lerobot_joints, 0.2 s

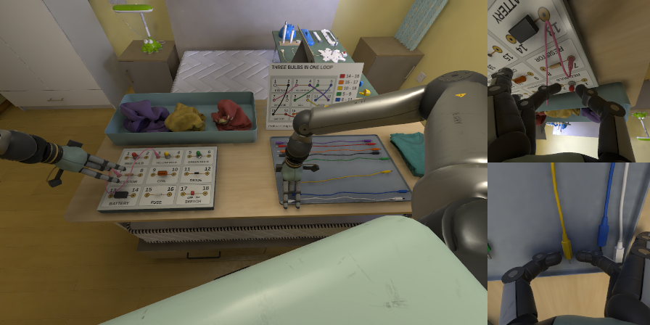R joints 88 55 -120 109 -61 -9 -23, 428 -308 6, -4 1 -100, -96 27 4, 19, tips 0 -19 129, 23 101 131, 0 17 131, -23 101 131. L joints 91 54 -107 77 -49 16 -20, 659 333 123, 28 -36 -89, 75 66 -3, 22, tips 0 20 144, 23 -88 140, 0 -20 146, -23 -89 140. Torso joints 769. Base. Head -19 54. Camera 124 -23 686, 55 -19 -81, -32 -95 0
{"right_j1.pos": 87.9, "right_j2.pos": 55.2, "right_j3.pos": -119.9, "right_j4.pos": 108.8, "right_j5.pos": -61.0, "right_j6.pos": -8.8, "right_j7.pos": -22.9, "right_grip.pos": 15, "right_thumb_x.pos": 0.0, "right_thumb_y.pos": -19.2, "right_thumb_z.pos": 129.2, "right_index_x.pos": 23.0, "right_index_y.pos": 100.6, "right_index_z.pos": 131.0, "right_middle_x.pos": 0.0, "right_middle_y.pos": 17.1, "right_middle_z.pos": 130.7, "right_ring_x.pos": -23.0, "right_ring_y.pos": 100.5, "right_ring_z.pos": 131.1, "left_j1.pos": 90.8, "left_j2.pos": 54.3, "left_j3.pos": -107.2, "left_j4.pos": 77.5, "left_j5.pos": -49.1, "left_j6.pos": 16.3, "left_j7.pos": -20.2, "left_grip.pos": 17, "left_thumb_x.pos": 0.0, "left_thumb_y.pos": 19.9, "left_thumb_z.pos": 144.3, "left_index_x.pos": 23.0, "left_index_y.pos": -88.2, "left_index_z.pos": 139.7, "left_middle_x.pos": 0.0, "left_middle_y.pos": -19.6, "left_middle_z.pos": 146.2, "left_ring_x.pos": -23.0, "left_ring_y.pos": -88.6, "left_ring_z.pos": 140.0, "t1.pos": 769.3, "forward.pos": 0.0, "left.pos": 0.0, "turn_left.pos": 0.0, "pan.pos": -18.5, "tilt.pos": 54.1}

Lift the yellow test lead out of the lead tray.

{"right_j1.pos": 87.9, "right_j2.pos": 55.2, "right_j3.pos": -119.9, "right_j4.pos": 108.8, "right_j5.pos": -61.0, "right_j6.pos": -8.8, "right_j7.pos": -23.0, "right_grip.pos": 15, "right_thumb_x.pos": 0.0, "right_thumb_y.pos": -19.5, "right_thumb_z.pos": 129.2, "right_index_x.pos": 23.0, "right_index_y.pos": 102.6, "right_index_z.pos": 129.4, "right_middle_x.pos": 0.0, "right_middle_y.pos": 17.2, "right_middle_z.pos": 130.6, "right_ring_x.pos": -23.0, "right_ring_y.pos": 102.8, "right_ring_z.pos": 128.8, "left_j1.pos": 93.0, "left_j2.pos": 55.3, "left_j3.pos": -106.5, "left_j4.pos": 78.6, "left_j5.pos": -51.9, "left_j6.pos": 16.9, "left_j7.pos": -20.1, "left_grip.pos": 24, "left_thumb_x.pos": 0.0, "left_thumb_y.pos": 24.6, "left_thumb_z.pos": 144.9, "left_index_x.pos": 23.0, "left_index_y.pos": -100.5, "left_index_z.pos": 130.8, "left_middle_x.pos": 0.0, "left_middle_y.pos": -23.4, "left_middle_z.pos": 146.8, "left_ring_x.pos": -23.0, "left_ring_y.pos": -98.4, "left_ring_z.pos": 132.6, "t1.pos": 769.2, "forward.pos": 0.1, "left.pos": 0.0, "turn_left.pos": 0.0, "pan.pos": -18.4, "tilt.pos": 54.1}
